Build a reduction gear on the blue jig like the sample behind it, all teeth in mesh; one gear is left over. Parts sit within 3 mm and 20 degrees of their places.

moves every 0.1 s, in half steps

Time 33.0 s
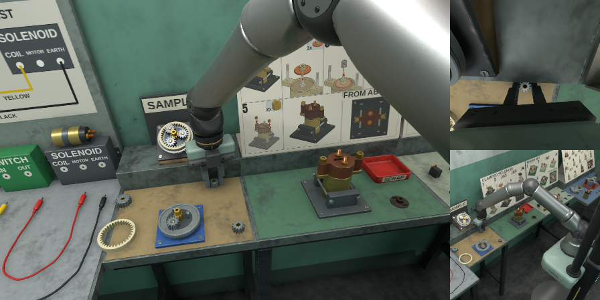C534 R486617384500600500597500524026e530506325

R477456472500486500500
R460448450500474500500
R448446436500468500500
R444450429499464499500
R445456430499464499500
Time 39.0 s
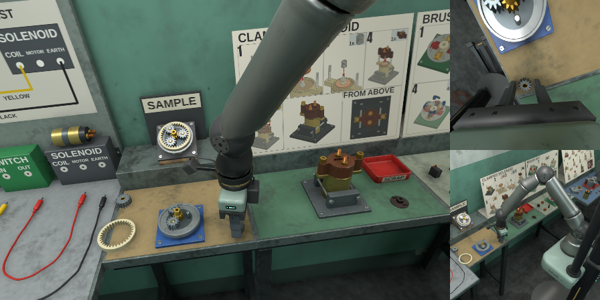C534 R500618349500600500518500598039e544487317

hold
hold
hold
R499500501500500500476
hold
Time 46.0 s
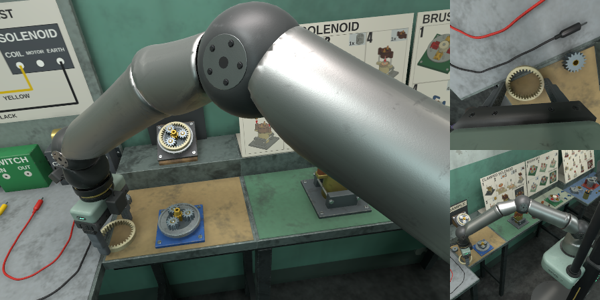C534 R434619349500600500524500597080e506518313

hold
R500496500
R503478500
R510458501
R533444504
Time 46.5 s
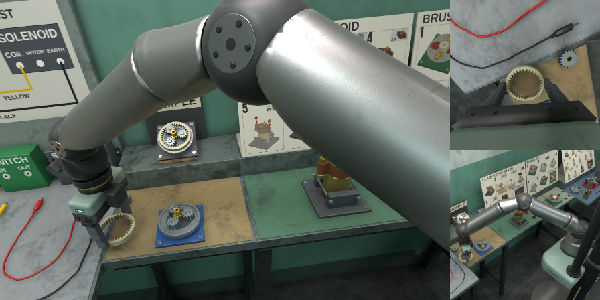C534 R436613349500600500524500597080e508515313

R558442509
R582454513
R595472512499502499500
R595484512
R585490513
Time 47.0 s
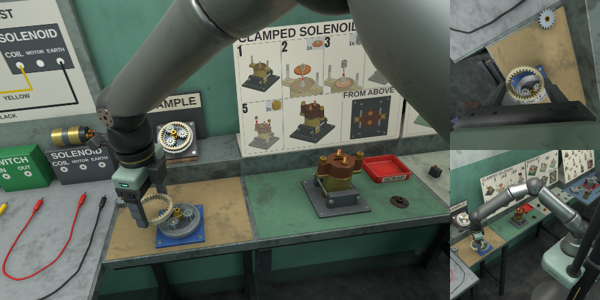C534 R457603352500600500525500597080e523497313

R568504511e545474508
R550516507
R527522504
R510520501
R501514499
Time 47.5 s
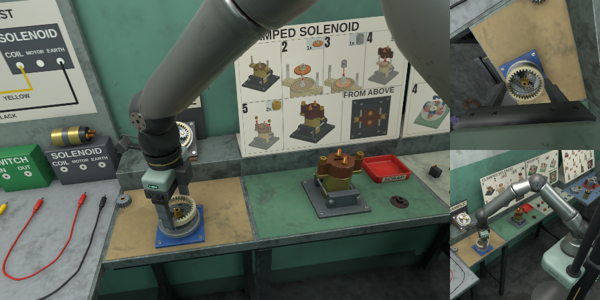C534 R468607353500600500525500597080e530494316

hold
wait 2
R500500503
hold
R500504500
R500508500
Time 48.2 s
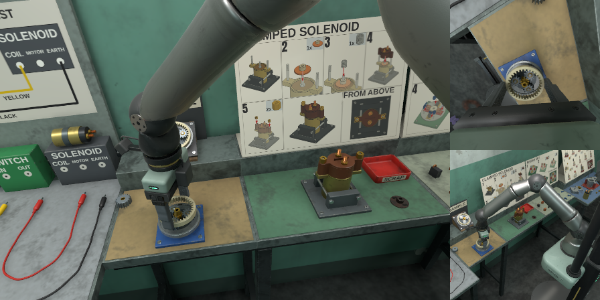C534 R468608353500600500525500597080e529495316

R500512500
R500512500
R500512500
R500512500
R500510500
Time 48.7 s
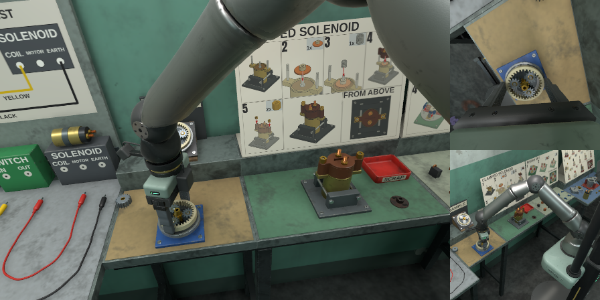C534 R468611353500600500525500597080e528496317

R500510500
R500508500
hold
hold
R500502500501500501517
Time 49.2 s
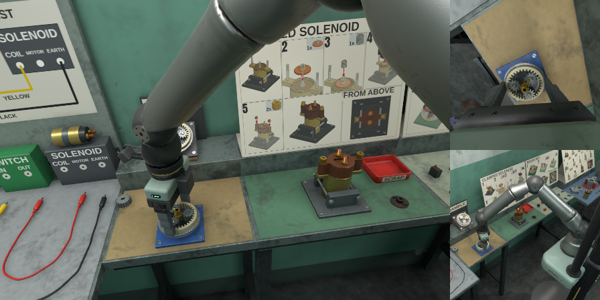C534 R468613353500600500525500597080e528497317

hold
hold
hold
R500494500
R500472500
R500448497
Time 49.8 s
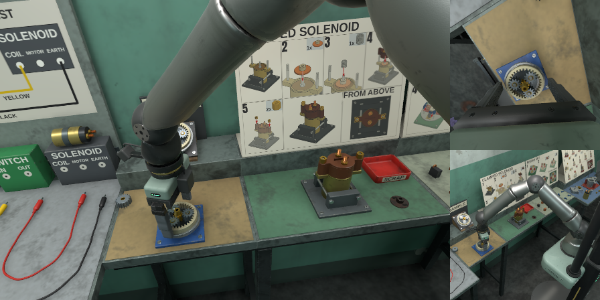C534 R468610353500600501525499597097e529495316

R503424489
R503406477
R504404465
R504416459
R502438466499500499500
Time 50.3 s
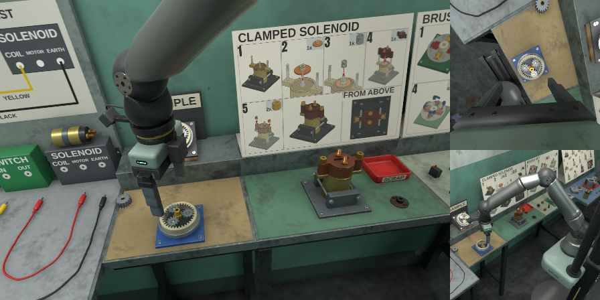C534 R469589347500600501525499597097e536482306

R501462479
R500484492
hold
R500500500
hold
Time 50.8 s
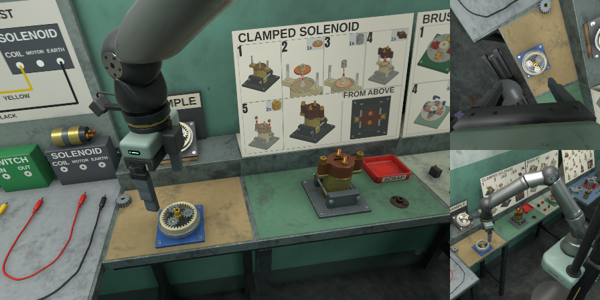C534 R469582343500600500525500597097e537479303

hold
hold
hold
hold
hold
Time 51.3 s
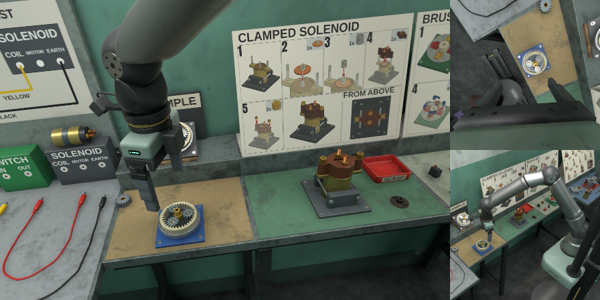C534 R469582343500600500525500597097e537479303

done
